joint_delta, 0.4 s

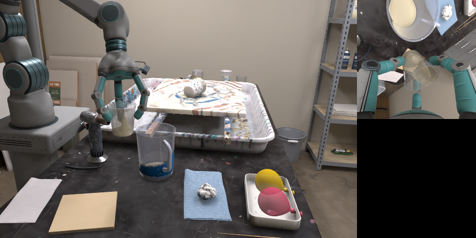R joints 6 -19 21 117 -27 50 75, 453 -203 219, 18 -37 -91, 39 -82 41, 69, tips 0 -43 179, 39 23 179, -39 24 179. Camera 732 -948 486, -15 93 -33, 99 16 1

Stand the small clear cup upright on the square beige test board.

R625520542527483363405485t500509497i489494497m512494497
